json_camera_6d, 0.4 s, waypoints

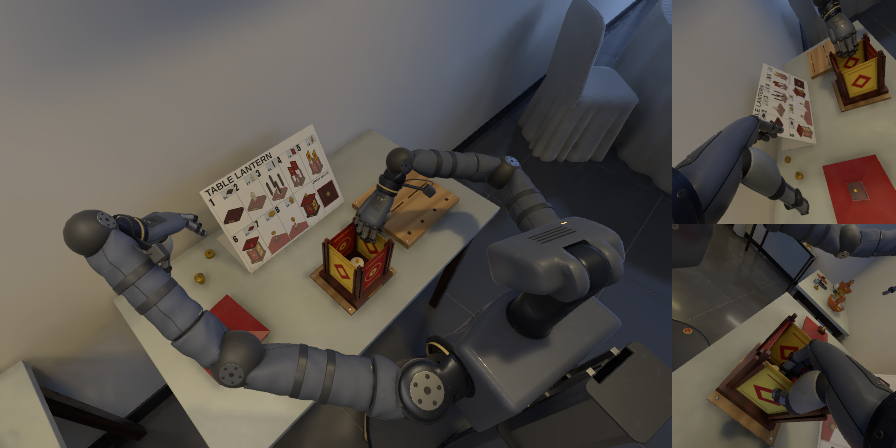R 108 35 1014, -2 64 77, -62 60 -51, 12, tips 15 32 124, 21 60 125, 5 59 125, -12 58 121, -27 58 109. L -324 60 774, 1 61 80, -39 73 -55, 96, tips 15 12 123, 21 -106 124, 4 -106 125, -13 -107 122, -28 -104 102. Base. Camera 1795, 0 -61 -79
{"right": {"position": [0.108, 0.035, 1.014], "rotation": [0.788, 0.483, -0.382, -0.616, 0.601, -0.510], "gripper": 0.012, "thumb": [0.015, 0.032, 0.124], "index": [0.021, 0.060, 0.125], "middle": [0.005, 0.059, 0.125], "ring": [-0.012, 0.058, 0.121], "little": [-0.027, 0.058, 0.109]}, "left": {"position": [-0.324, 0.060, 0.774], "rotation": [0.919, 0.309, -0.243, -0.393, 0.733, -0.554], "gripper": 0.096, "thumb": [0.015, 0.012, 0.123], "index": [0.021, -0.106, 0.124], "middle": [0.004, -0.106, 0.125], "ring": [-0.013, -0.107, 0.122], "little": [-0.028, -0.104, 0.102]}, "base": [0.000, 0.000, 0.000]}

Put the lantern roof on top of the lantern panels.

{"right": {"position": [0.109, 0.033, 1.011], "rotation": [0.788, 0.483, -0.382, -0.616, 0.601, -0.510], "gripper": 0.020, "thumb": [0.015, 0.030, 0.124], "index": [0.021, 0.064, 0.126], "middle": [0.005, 0.065, 0.125], "ring": [-0.012, 0.065, 0.121], "little": [-0.027, 0.067, 0.109]}, "left": {"position": [-0.324, 0.063, 0.777], "rotation": [0.919, 0.310, -0.243, -0.393, 0.733, -0.554], "gripper": 0.093, "thumb": [0.015, 0.005, 0.124], "index": [0.021, -0.099, 0.125], "middle": [0.004, -0.098, 0.125], "ring": [-0.013, -0.099, 0.122], "little": [-0.028, -0.099, 0.105]}, "base": [0.000, 0.000, 0.000]}
